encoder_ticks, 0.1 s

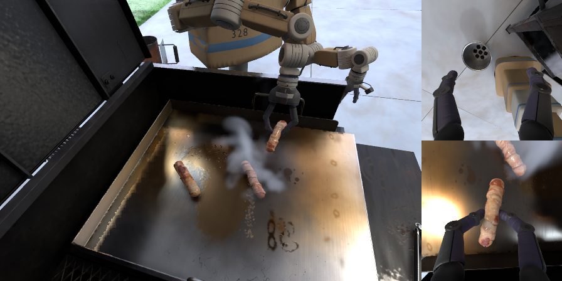R joints 112 -4 -125 63 -77 13 -67, 534 -192 259, 26 -30 -92, -76 -65 -1, 19, tips 0 -18 146, 0 17 147. L joints 31 1 -2 87 4 -116 87, 452 281 111, 0 0 -100, 0 -100 0, 126, tips 0 75 146, 0 -74 147. Torso joints 457. Camera 944 -624 806, -64 29 -71, 47 88 -6
3326,2007,631,2761,1176,2191,1281,19,0,-18,146,0,17,147,2402,2059,2023,3033,2098,731,3043,126,0,75,146,0,-74,147,457

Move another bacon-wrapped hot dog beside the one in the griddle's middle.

3348,2148,649,2883,1250,2149,1209,15,0,-16,145,0,14,146,2402,2059,2023,3033,2098,731,3044,126,0,75,146,0,-74,147,457
